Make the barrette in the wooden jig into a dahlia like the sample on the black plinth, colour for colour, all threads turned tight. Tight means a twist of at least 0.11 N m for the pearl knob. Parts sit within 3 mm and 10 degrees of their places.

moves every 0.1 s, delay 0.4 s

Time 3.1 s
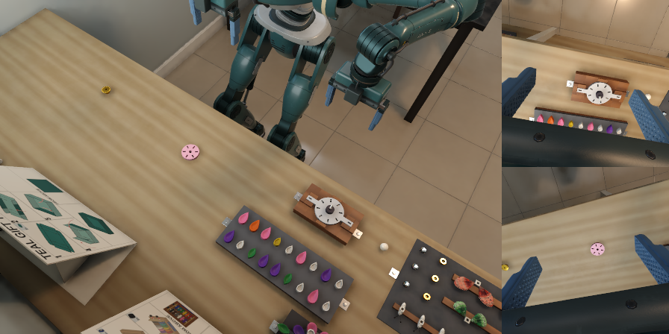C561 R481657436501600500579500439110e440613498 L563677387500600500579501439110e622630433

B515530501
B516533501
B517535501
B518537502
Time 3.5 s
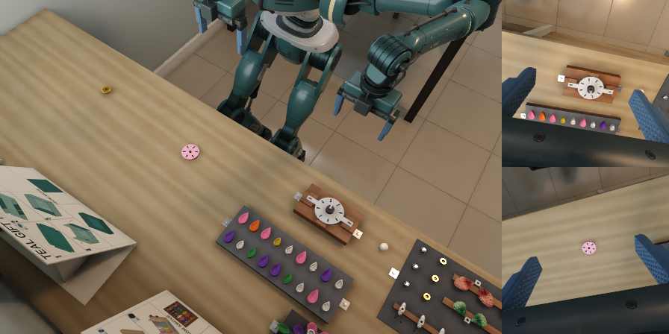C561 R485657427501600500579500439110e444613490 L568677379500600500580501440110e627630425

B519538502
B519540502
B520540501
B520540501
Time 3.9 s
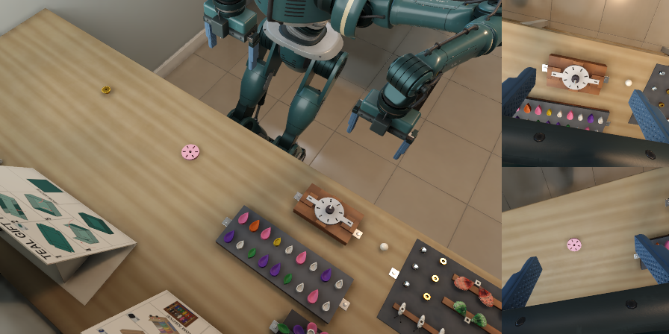C561 R492657414501600500579500439110e451613476 L575677366500600501580501440110e633630412

B520540501
B519539502
B518537502
B517536502
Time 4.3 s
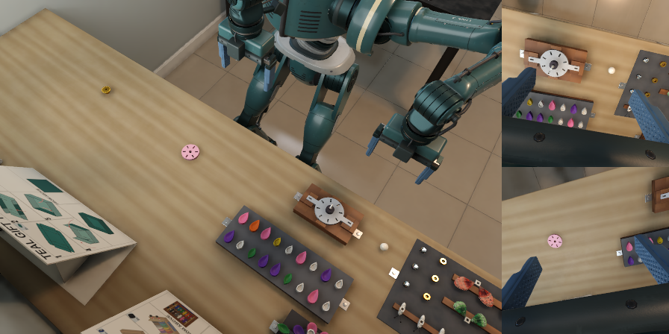C561 R502657395501600500580500440110e462613455 L585677348499600501580501440110e644630393

B517534501
B516531501
B514528501
B512525501
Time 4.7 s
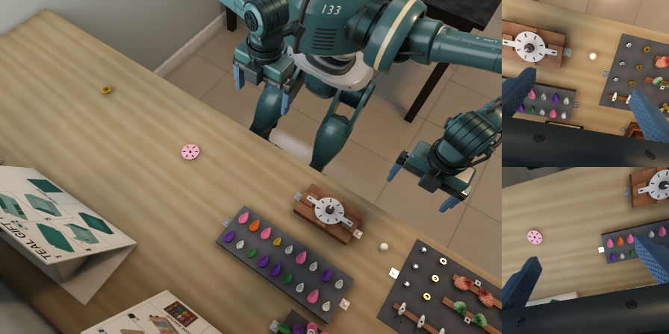C561 R510657381501600501580500440110e468613443 L593677334499600501580501441110e651630381

B510522501
B509518501
B507514501
B505510500
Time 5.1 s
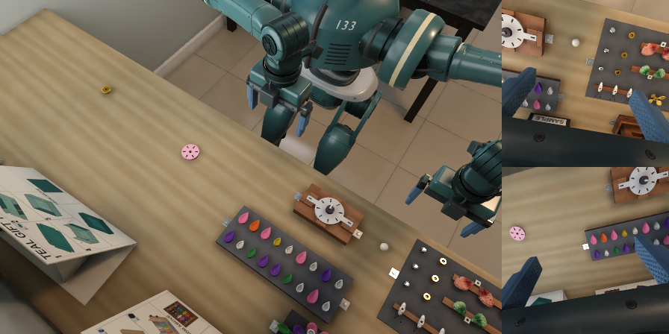C561 R516657367501600501580500440110e475613429 L600677321500600501581501441110e658630368

B503506500
hold
hold
hold
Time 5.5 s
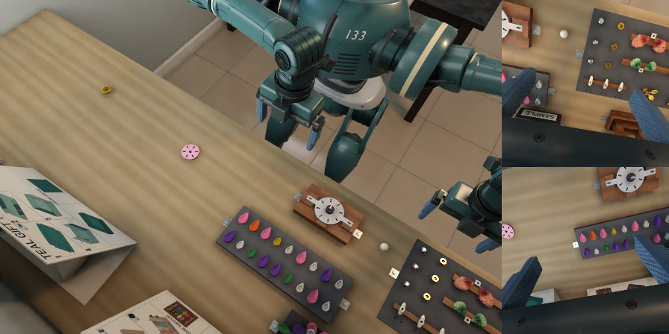C561 R521657360501600501580500441110e479613421 L605677313499600501581501441110e662630361

R499500502 L498501500500500501500
R496501503500501500500 L496503500501499504500
R489504509500503500500 L488506502504498511500
R481507517500505500500 L479509504507496519500
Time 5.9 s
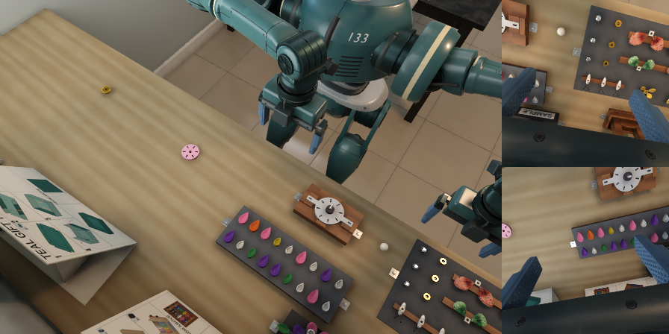C561 R522657358501600500580500441110e480613420 L605677312500600501581501441110e663630359

R470510527500507500500 L467510505511494529500
R461512534500509500500 L458507506514491537500
R453515540500511500500e458504544 L451500506518489541500
R450516544500512500500e460506550 L448493505521488543500
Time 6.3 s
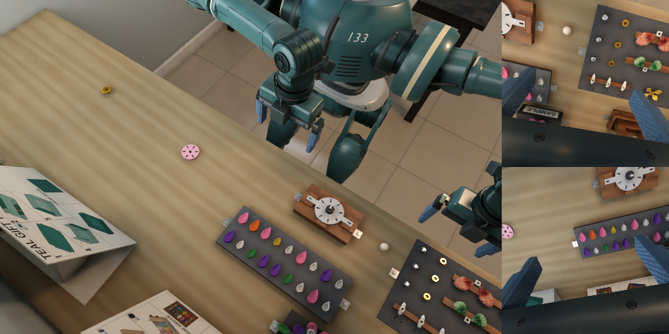C561 R519658361501600500579500438110e475613423 L602679312489599504581511443110e665636359

R449516546500513500500e463510554 L450485501524486541500e498545500
R449517545501513500500e467515555 L453480496527485539500e490554498
R449516544501512500500e472517555 L452478491531486534500e480555492
R450516543501512500500e477520556 L449481489534489528500e470553488
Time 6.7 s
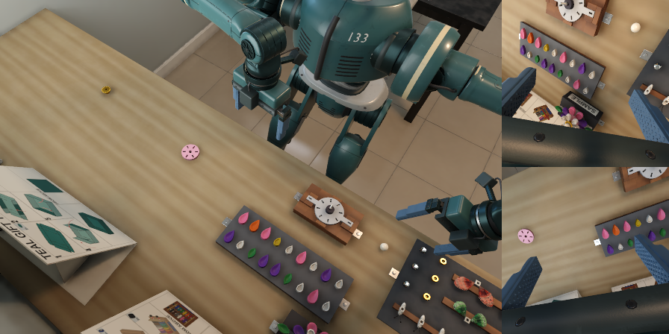C561 R505663373501600500571500430110e462614435 L587681315446582517571556458110e667652358

R449516544500512501500e483522556 L443485490534493519500
R449517545501512501500e487525558 L438491493532497509500
R449516545501512500500e492528557 L435500497527501498500
R448517545500512500500e497530555 L435510500522504488500
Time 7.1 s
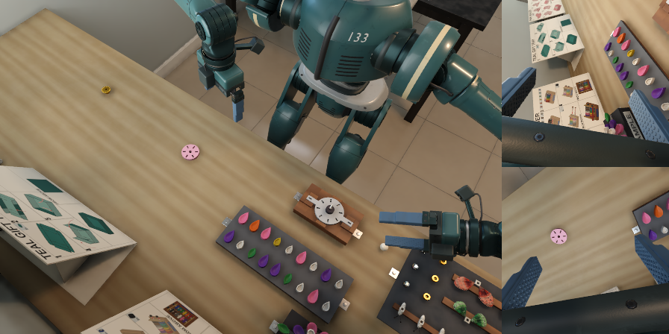C561 R484670392501600500557499418110e448620458 L566674313408532524533594499110e663673357

R448517546500512501500e502530553 L439523504515505477500
R449517546501513501500 L447533507508505468500
R449516545501513500500 L465542508499504460500
R449516544500512500500 L483546507491503455500
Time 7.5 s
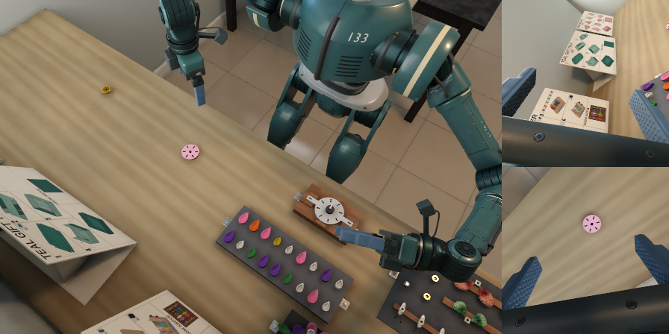C561 R463676410501600500542500409110e442631482 L541670311404506528518588543110e645686347

R451515543500512501500 L503547503484503453500
R455514540500511501500 L517544500480503453500
R464511532501508501500 L529539496478503456500
R473508523501506500500 L533532494477503460500e484475495
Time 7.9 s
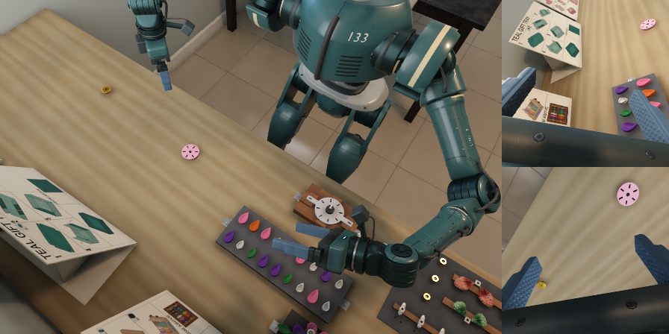C561 R439684432501600500523500403110e445646507 L518684314420547538560563549110e620677334

R483504513500504500500 L531522493480502468500e487478496
R492502506500502501500 L525513494485502476500
R497501502 L517507496491501485500
L509504498496501492500
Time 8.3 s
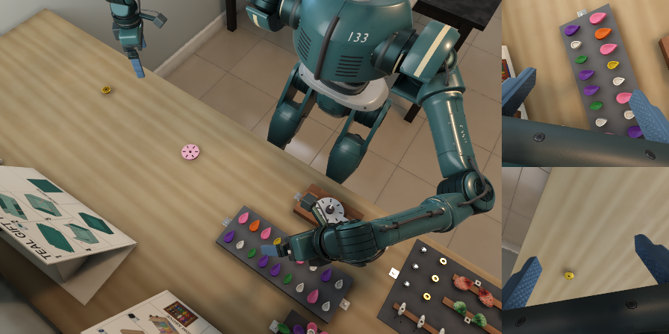C561 R422690447500600500510500400110e449653515 L526701314469593519591524533110e611666331

hold
hold
L500500500500500500500
hold
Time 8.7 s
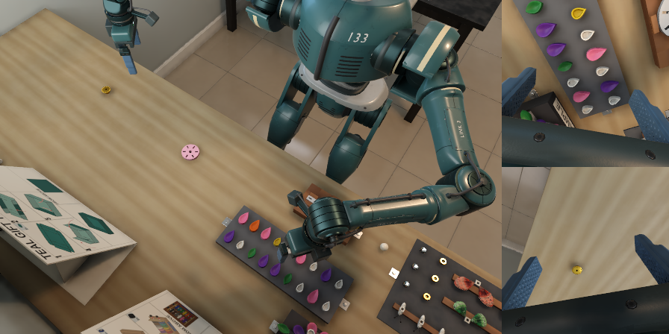C561 R419691450500600500507500400110e449653516 L535706312499600501596501529110e608662330

hold
L500499499
L499497496500499500500
L498491490500496500500
L497486484500494500500
L496482479500492500500
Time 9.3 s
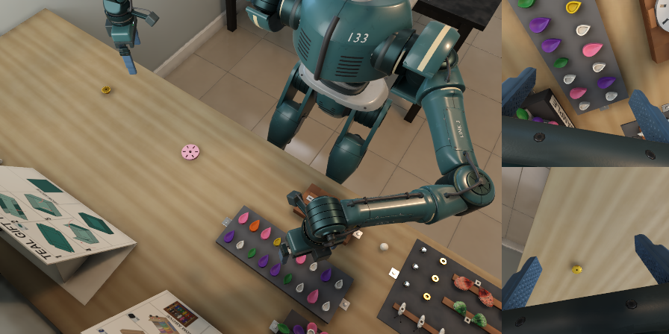C561 R419691449500600500507500400110e449653516 L535707312500600500596500528110e608662330

L496480477499491500500
L496479476499490500500
L496479475500490500500
L496480477500491500500
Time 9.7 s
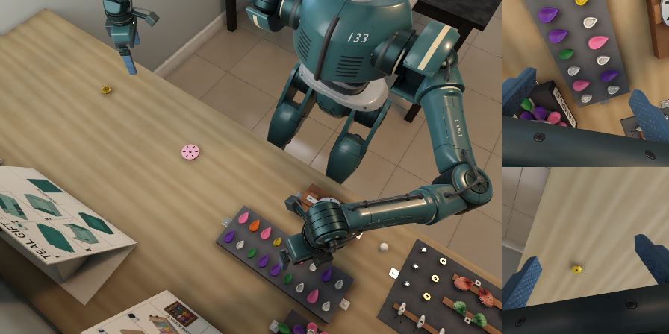C561 R419691449500600500507500400110e449653516 L534702306500600501593500536110e604659330

L496482480499492500500
L497488486499495500500
L499494492500497500500
L500498497
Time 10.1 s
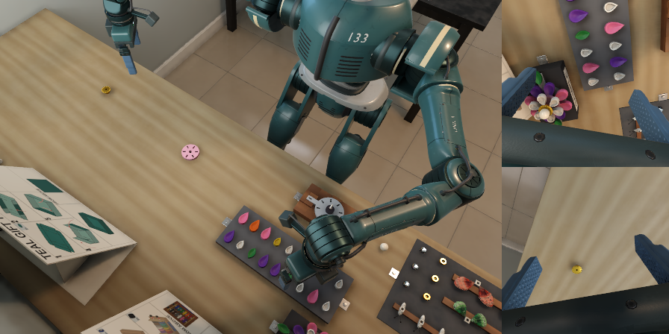C561 R419691449500600500507500400110e449653516 L533694297500600501588499547110e599656330

L500499499
hold
hold
L499502501500502500460
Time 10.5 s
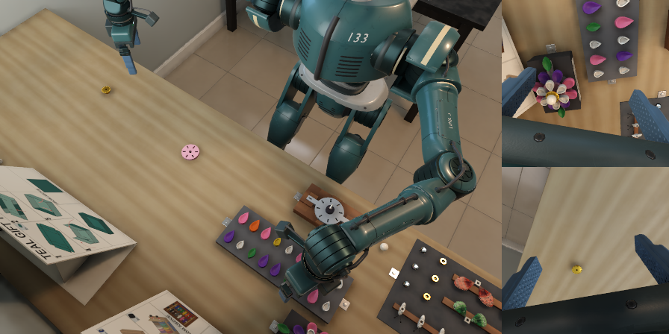C561 R419691449500600500507500400110e449653516 L532690292500600500585499553110e594652331

L498505502500505500460
L495513505500512500460
L491522509500520500460
L488531512500528500460
L486535514500533500460e498514501
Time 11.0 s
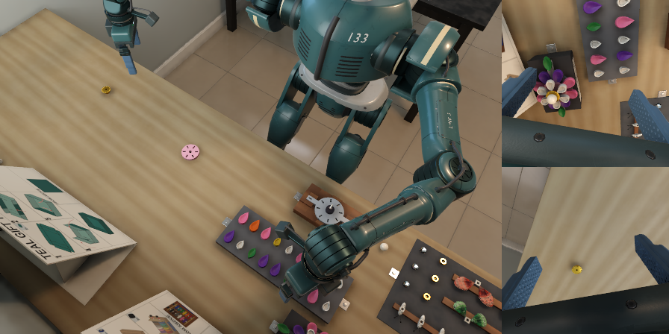C561 R419691449500600500507500400110e449653516 L532690292500600500585500552104e594652331

L485537515500536500460e498513502
L485537516500536500500
L485538516500536500500
L486537515500535501500
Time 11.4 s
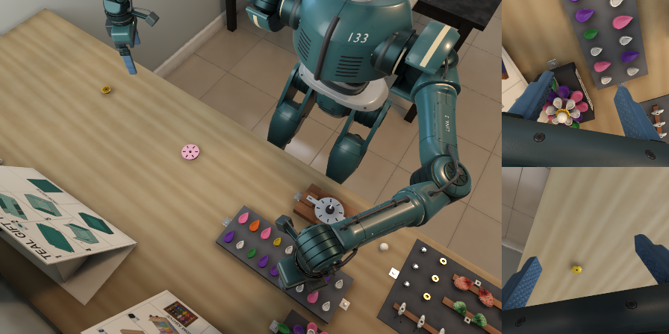C561 R419691449500600500507500400110e449653516 L528700296500600500598500522064e593658331

L487533513500531501500
L490527510500525500500
L493521506500516500500
L496517504500508500500
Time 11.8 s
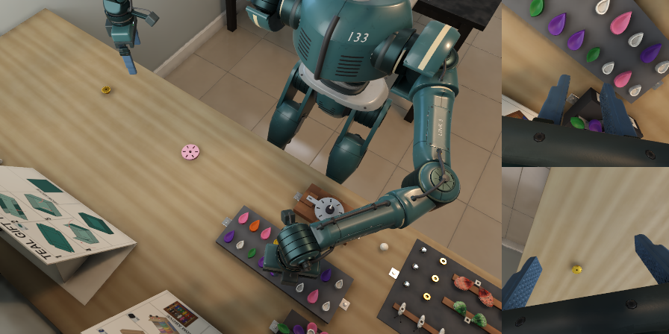C561 R419691449500600500507500400110e449653516 L522713302501600500597499477032e591662332

L499511501499503500500
L500507500
L501504500
hold
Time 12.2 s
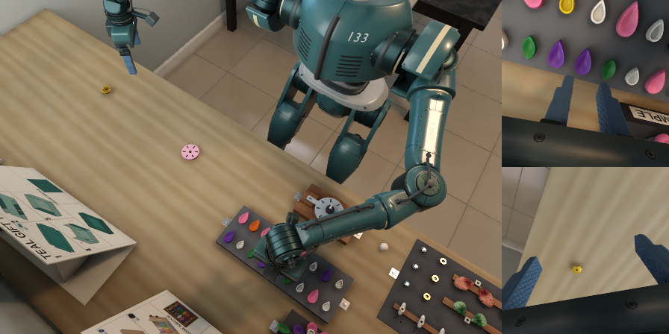C561 R419691449500600500507500400110e449653516 L518725306500600500583500444028e588668334

L500500500
hold
hold
L499501500
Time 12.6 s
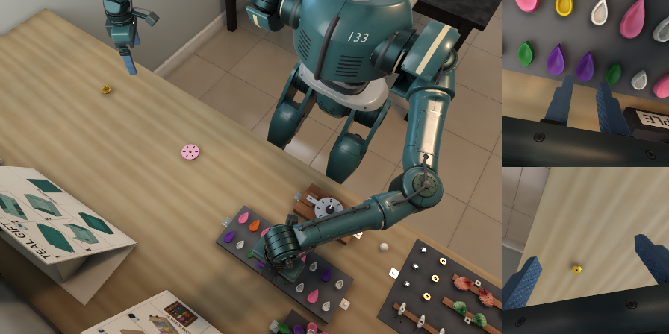C561 R419691449500600500507500400110e449653516 L518729306500600499581500441028e588670334

L498504499
L498509499500501500500
L498512500
L498513500
L498513500
L500510500
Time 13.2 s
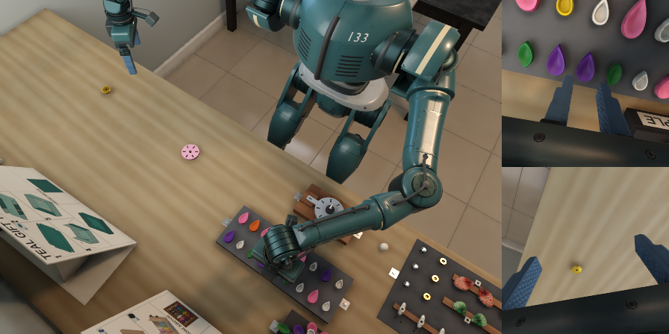C561 R419691449500600500507500400110e449653516 L517730306500600500581500441028e587670334

L500506500
hold
L500501500
hold
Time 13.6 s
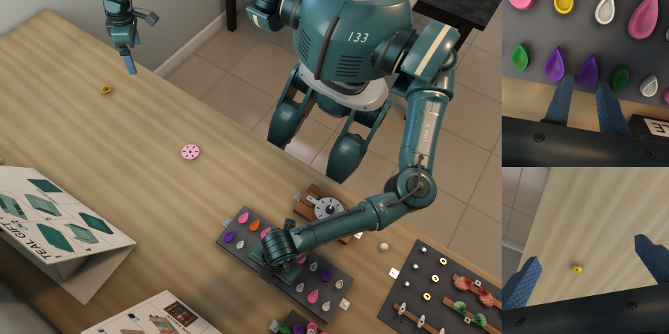C561 R419691449500600500507500400110e449653516 L516735306500600500581500441028e586673335

L500501500500500500489
hold
L500500500
hold
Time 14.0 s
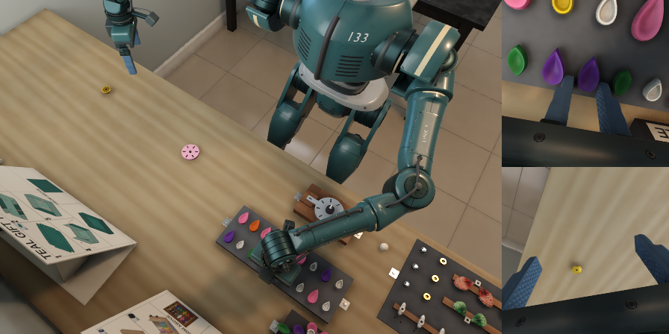C561 R419691449500600500507500400110e449653516 L516736306500600499581500441028e586673335

hold
L500500500500500500495
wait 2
L500497500
L500492500
L501485501500501500500e502490496
L502480503500503500500
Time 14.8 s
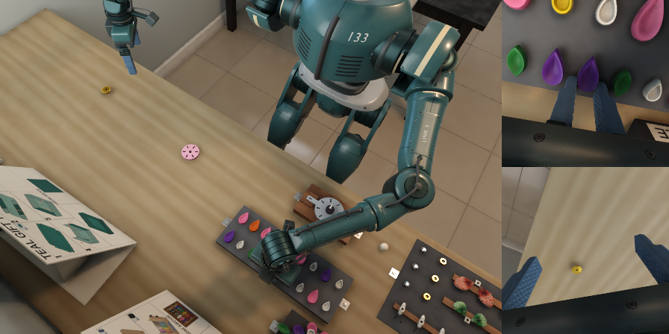C561 R419691449500600500507500400110e449653516 L516736306500600500581500441021e586673335

L506479510500507500500
L510480518501513500500
L517486527501520500500
L522492534500525500500
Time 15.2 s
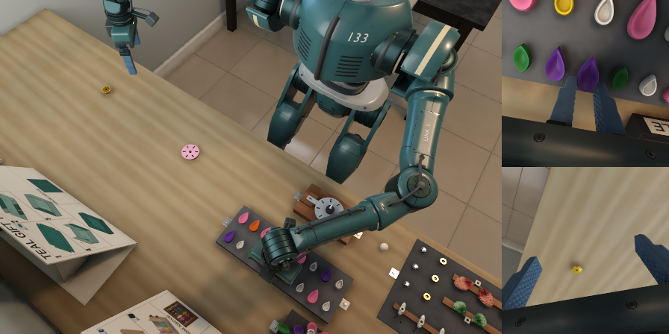C561 R419691449500600500507500400110e449653516 L517731307500600499579499439021e587670334

L525498540500529499500
L526500542501531499500e528497497
L526501543501531499500e528499499
L526500543501531500500e525500500
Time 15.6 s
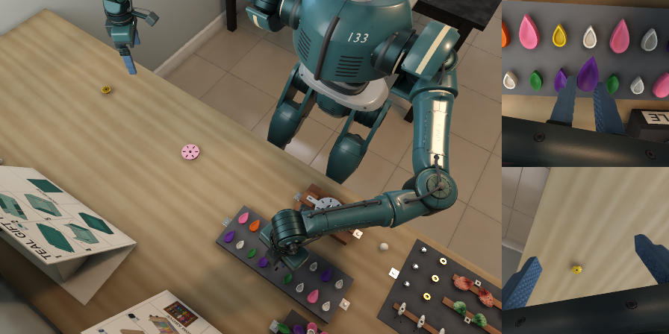C561 R419691449500600500507500400110e449653516 L522725315500600499565500424021e594669332

L526501543501531500500e523501501
L525501541500530499500e519500501
L522501536500527499500e515499501
L518501530501523499500
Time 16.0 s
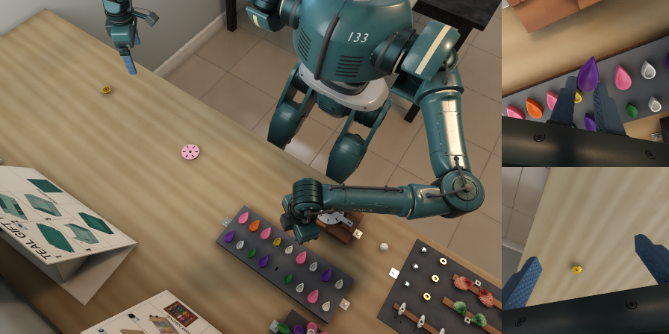C561 R419691449500600500507500400110e449653516 L534725334500600499521499402021e610668331

L512502520501515500500
L507504511500508500500
L503505505500504500500
L501505502
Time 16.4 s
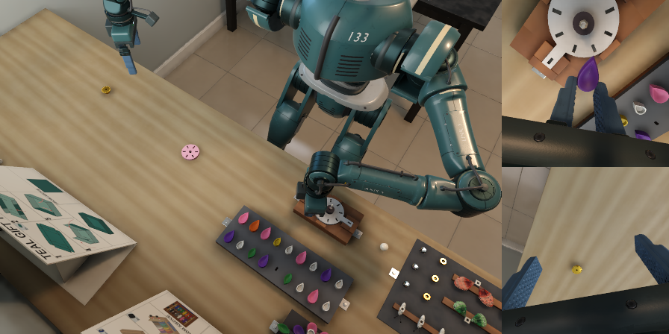C561 R419691449500600500507500400110e449653516 L543725349500600499483499402021e616668331

hold
hold
hold
hold
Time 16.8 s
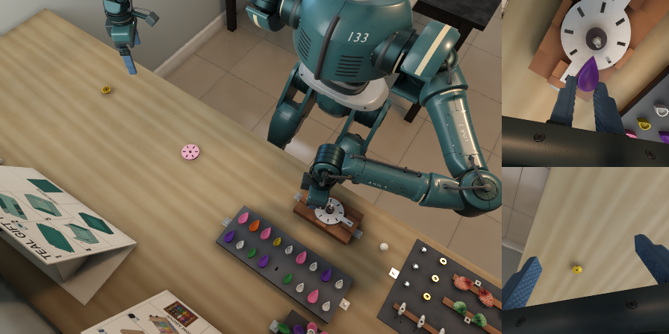C561 R419691449500600500507500400110e449653516 L545727352500600500474500403021e618669332

L500501499
L500503499
L500505500
L499506500
L499506500
L499506500
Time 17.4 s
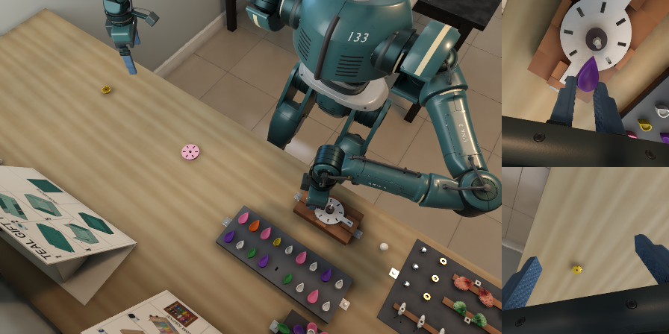C561 R419691449500600500507500400110e449653516 L545727352500600500475500403021e618669332

L500505500
L500505499
L500504499
L500503500
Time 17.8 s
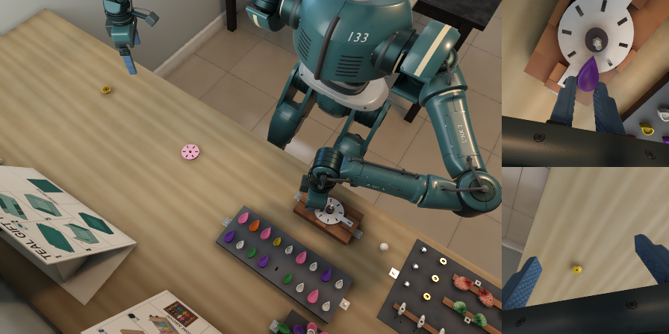C561 R419691449500600500507500400110e449653516 L544730352500600500475500403021e617670332

L500503500
L500503500
hold
L500501500500500500510
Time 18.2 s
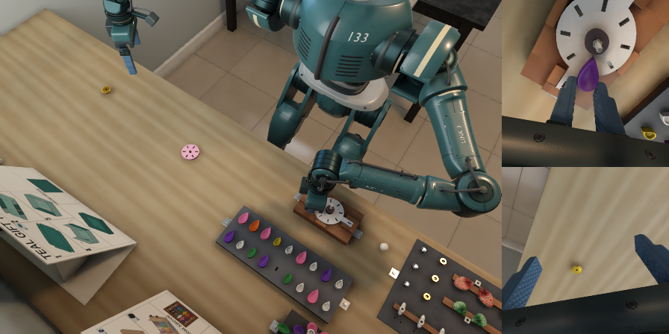C561 R419691449500600500507500400110e449653516 L544731352500600500475500403021e617671332

L500501500500500500505
hold
hold
hold
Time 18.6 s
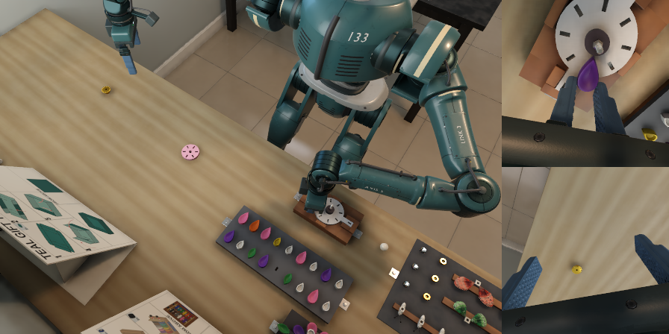C561 R419691449500600500507500400110e449653516 L544732352500600500475500403021e617672332

hold
L499496500
L499492500500499500500
L497488500500498500500
L495487498500496500500
L488490493500489500500
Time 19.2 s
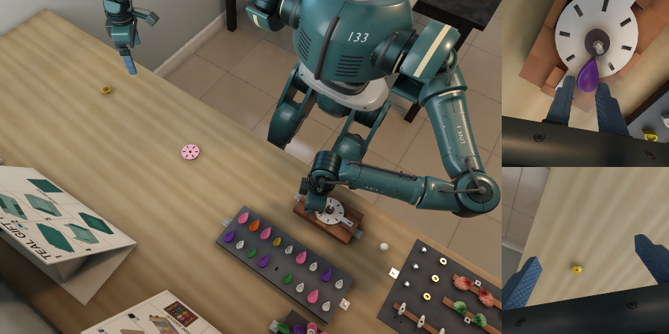C561 R419691449500600500507500400110e449653516 L544733352500600500475500403026e617672332

L481495488500481500503
L473498482500473500500
L468500478500467500500e472500499
L465500477500463500500
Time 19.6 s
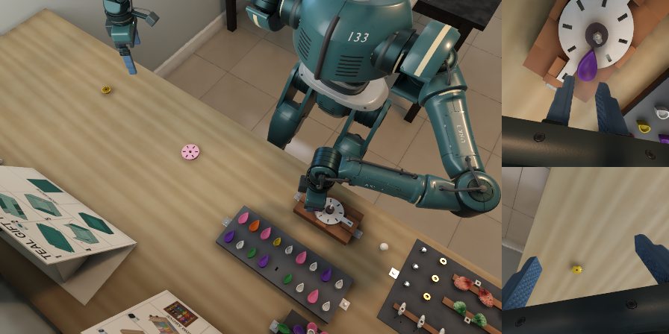C561 R419691449500600500507500400110e449653516 L542727351500600500482500402026e615670332

L464500476500462500500
L464500476500463500500
L465500476500464500500
L470501480500469501500
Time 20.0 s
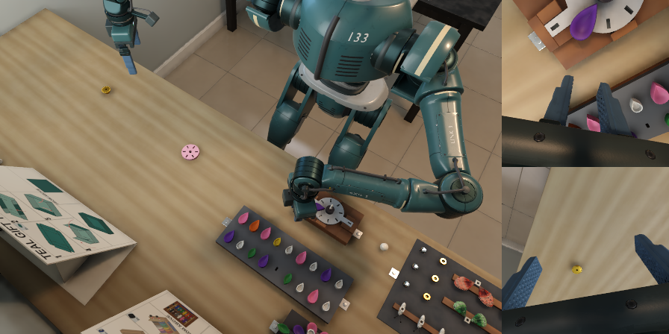C561 R419691449500600500507500400110e449653516 L529727342500600500527500404029e604671331

L476503484499475501500
L485507490499484500500
L492509494499492500500
L497509498
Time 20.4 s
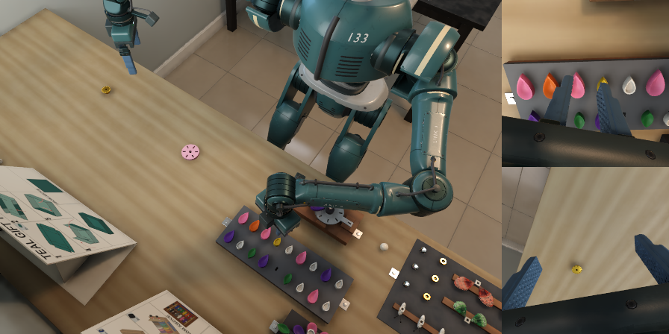C561 R419691449500600500507500400110e449653516 L517727334501600501567500426029e593671333

L499507499
L500504500
hold
hold
